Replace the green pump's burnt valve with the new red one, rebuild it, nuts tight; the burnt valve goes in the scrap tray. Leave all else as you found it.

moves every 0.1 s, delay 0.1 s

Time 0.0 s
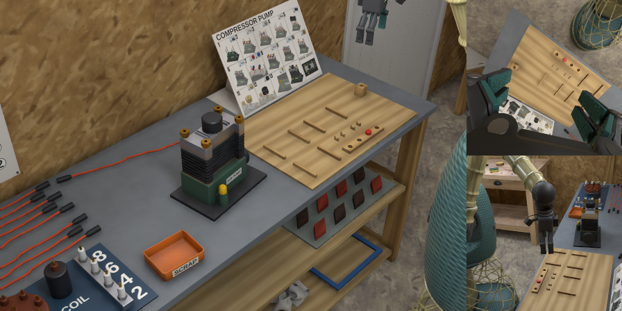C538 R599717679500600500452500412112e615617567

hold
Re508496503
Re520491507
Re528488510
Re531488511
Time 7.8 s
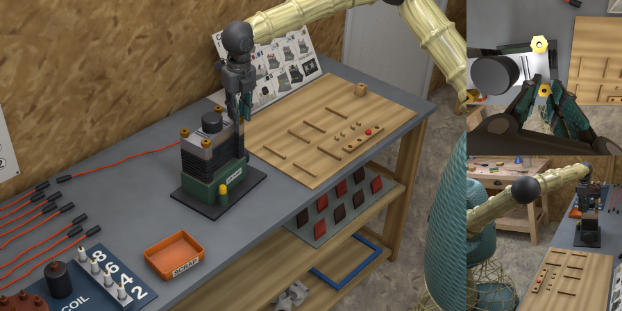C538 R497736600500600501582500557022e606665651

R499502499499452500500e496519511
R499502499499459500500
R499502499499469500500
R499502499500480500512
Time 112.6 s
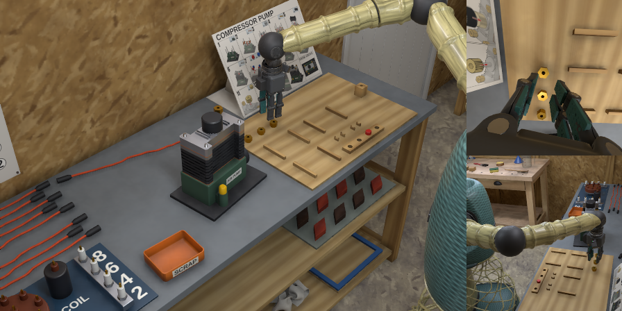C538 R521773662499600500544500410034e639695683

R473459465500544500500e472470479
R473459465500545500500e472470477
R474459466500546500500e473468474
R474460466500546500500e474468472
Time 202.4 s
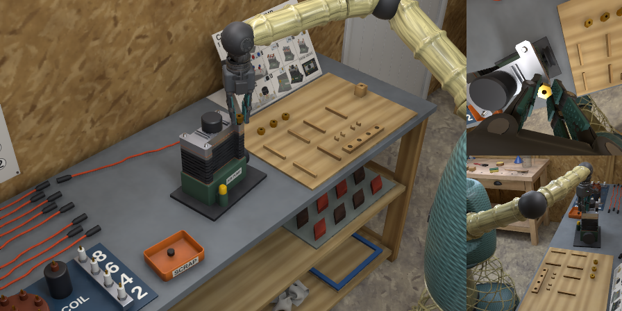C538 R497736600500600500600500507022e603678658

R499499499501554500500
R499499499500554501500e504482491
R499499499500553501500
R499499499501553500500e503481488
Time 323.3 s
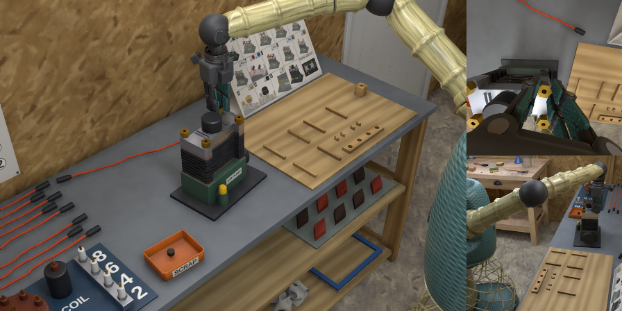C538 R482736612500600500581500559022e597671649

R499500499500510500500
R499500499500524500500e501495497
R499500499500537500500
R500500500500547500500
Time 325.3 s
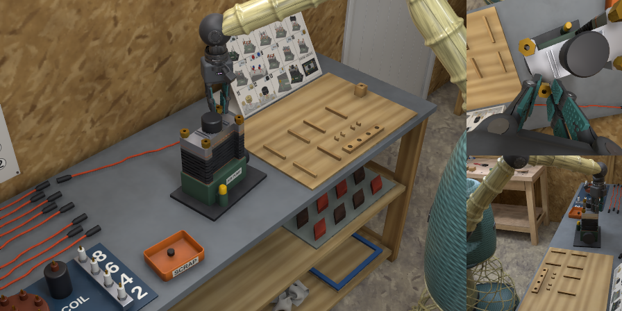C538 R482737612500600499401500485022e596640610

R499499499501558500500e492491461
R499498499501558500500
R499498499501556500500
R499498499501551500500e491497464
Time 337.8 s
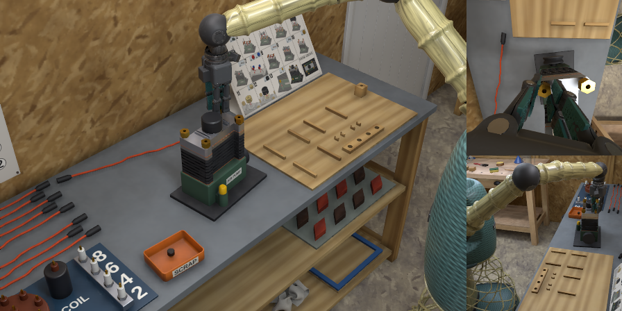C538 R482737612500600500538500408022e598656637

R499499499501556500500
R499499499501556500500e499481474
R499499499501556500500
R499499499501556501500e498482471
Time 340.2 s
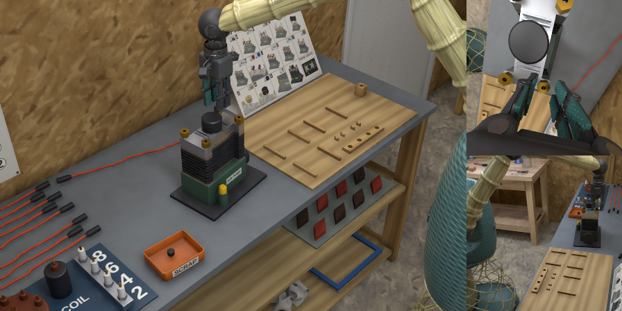C538 R482731612500600500426500567034e594634593

R508474498500494500540e513490501
R512480497500490500540e515490504
R516484496500486500525e518490507
R519483495500484500500e522488508
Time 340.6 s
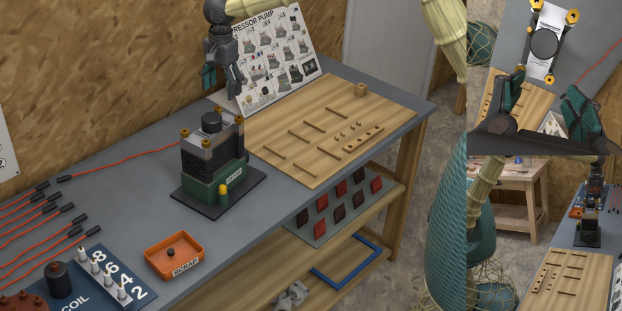C538 R486721611500600500419500558079e600630594

R522482494500483499500e524488508
R523481494500482499500e525488509
R522483494500482500500e524489510
R521482494500483500500e524490510
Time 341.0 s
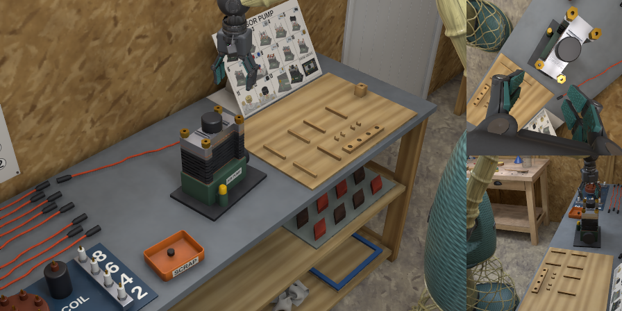C538 R496713608500600500406500534080e610625597

R519484495500485499500
R515488495500488499500
R509493497500492499500
hold
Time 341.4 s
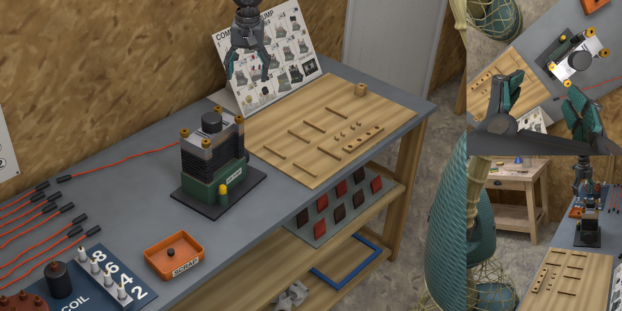C538 R503707606500600501401500514080e620621601

hold
hold
R500500500
hold
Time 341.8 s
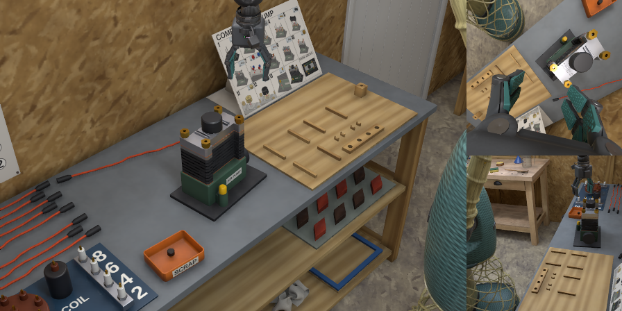C538 R504707606500600501401500512080e621621601

hold
hold
hold
hold
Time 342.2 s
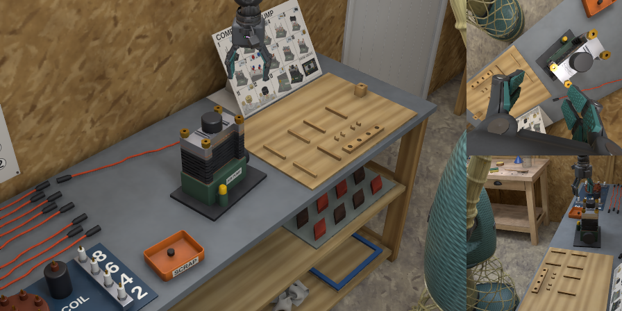C538 R504707606500600500401500513080e621621601

hold
hold
hold
hold
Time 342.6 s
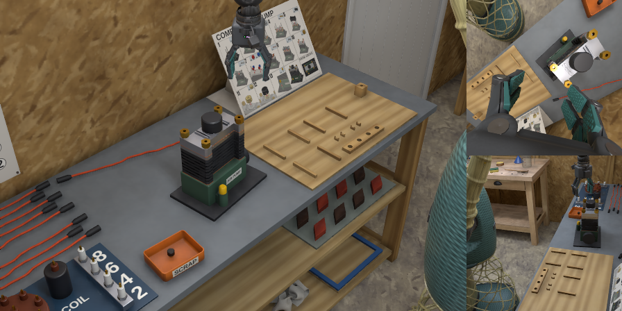C538 R504707606500600500401500513080e621621601

done
